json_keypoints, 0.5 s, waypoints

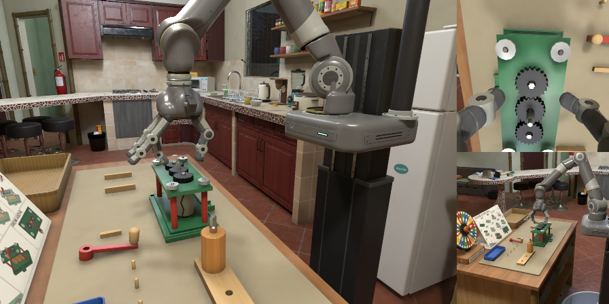R 520 -43 207, 0 0 -100, 100 -9 0, 68, tips 0 -47 176, 30 122 159, 0 44 178, -30 122 159. Base. Camera 754 646 412, -46 -85 -26, -88 47 0
{"arm": {"points": [520.0, -42.2, 326.5, 476.5, -38.5, 206.3, 564.4, -46.7, 206.7], "thumb": [0.0, -47.3, 175.8], "index": [30.3, 122.2, 159.2], "middle": [0.0, 44.3, 177.7], "ring": [-30.3, 122.0, 159.4]}, "base": [0.0, 0.0, 0.000]}

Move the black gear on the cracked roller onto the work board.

{"arm": {"points": [520.6, -42.4, 283.0, 481.8, -39.1, 163.0, 559.8, -46.2, 163.1], "thumb": [0.0, -42.2, 175.8], "index": [30.3, 124.2, 157.2], "middle": [0.0, 39.5, 177.7], "ring": [-30.3, 125.2, 156.4]}}
